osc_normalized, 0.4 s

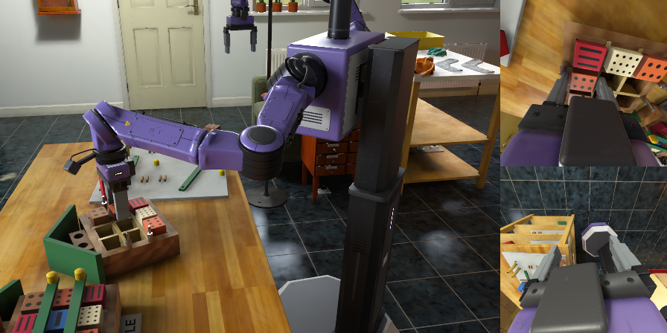R 529 -244 278, 0 0 -100, -62 -79 0, 94. L 318 623 71, 0 -1 -100, -89 45 0, 54. Base. Camera -406 1239 596, 47 -78 -42, -86 -52 0

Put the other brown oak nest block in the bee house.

[0.000, 0.000, 0.000, 0.000, 0.000, 0.000, -1.00, 0.064, -0.262, 0.229, 0.001, -0.003, 0.045, -0.09, 0.000, 0.000, 0.000]
